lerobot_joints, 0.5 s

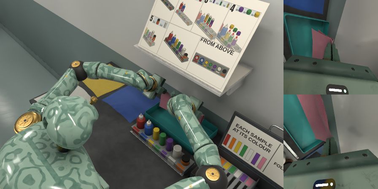R joints 117 27 -89 92 -150 91 -48, 705 -106 188, 72 0 -70, 70 0 72, 2. L joints 121 26 -95 91 85 -87 6, 706 105 186, 72 0 -69, 69 -1 72, 2. Torso joints 175. Base. Camera 8 -490 962, 51 55 -66, 73 -68 0
{"right_j1.pos": 116.6, "right_j2.pos": 26.7, "right_j3.pos": -88.8, "right_j4.pos": 91.7, "right_j5.pos": -150.1, "right_j6.pos": 91.2, "right_j7.pos": -48.5, "right_grip.pos": 2, "left_j1.pos": 120.9, "left_j2.pos": 26.0, "left_j3.pos": -95.3, "left_j4.pos": 91.4, "left_j5.pos": 84.7, "left_j6.pos": -86.6, "left_j7.pos": 6.5, "left_grip.pos": 2, "t1.pos": 175.5, "forward.pos": 0.0, "left.pos": 0.0, "turn_left.pos": 0.0}

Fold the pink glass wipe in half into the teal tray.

{"right_j1.pos": 115.8, "right_j2.pos": 25.1, "right_j3.pos": -88.5, "right_j4.pos": 86.9, "right_j5.pos": -148.7, "right_j6.pos": 89.3, "right_j7.pos": -50.7, "right_grip.pos": 0, "left_j1.pos": 119.7, "left_j2.pos": 24.3, "left_j3.pos": -94.8, "left_j4.pos": 86.6, "left_j5.pos": 84.8, "left_j6.pos": -85.1, "left_j7.pos": 3.0, "left_grip.pos": 0, "t1.pos": 175.5, "forward.pos": 0.0, "left.pos": -0.2, "turn_left.pos": 0.0}
